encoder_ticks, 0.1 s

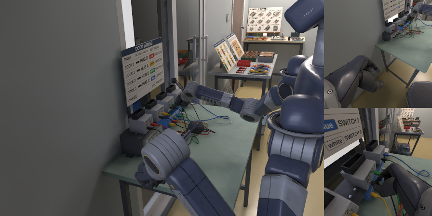R joints 43 57 -49 60 2 -66 102, 685 -490 138, 61 3 -79, 6 -100 0, 0, tips 16 38 124, 16 58 126, 6 45 63, -10 43 56, -22 42 51. L joints 79 58 -41 109 95 -107 3, 362 301 274, -15 -34 -93, -91 42 -1, 15, tips 15 -26 124, 15 -68 126, 6 -43 74, -10 -40 66, -21 -39 59. Torso joints 551. Base. Camera 115 798 714, 42 -83 -38, -90 -43 -6
2540,2695,1495,2729,2075,1297,3211,0,16,38,124,16,58,126,6,45,63,-10,43,56,-22,42,51,2948,2711,1581,3285,3129,829,2087,15,15,-26,124,15,-68,126,6,-43,74,-10,-40,66,-21,-39,59,551,0,0,2048

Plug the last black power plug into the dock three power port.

2526,2701,1496,2710,2074,1306,3219,0,21,75,102,25,18,101,6,45,63,-11,43,56,-21,41,52,2946,2712,1580,3283,3128,830,2086,14,14,-26,124,15,-68,126,7,-44,74,-10,-40,66,-21,-39,59,551,0,0,2048
